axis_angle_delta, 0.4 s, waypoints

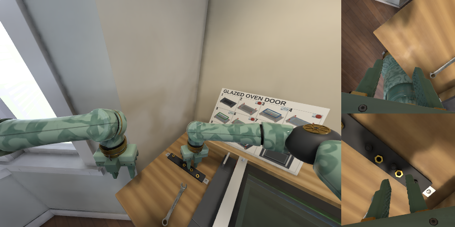R 545 -102 46, 0 0 -100, 22 -97 0, 24. L 430 161 159, 0 0 -100, 1 -100 0, 47. Base. Head 0 30. Camera 197 0 535, 87 0 -50, 0 -100 0

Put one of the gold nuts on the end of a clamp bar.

right position: 0.0 -0.2 -3.2; rotation: 0.00 -0.09 1.00 2.6
left position: 0.0 0.0 0.0
base: 0.0 0.0 0.0
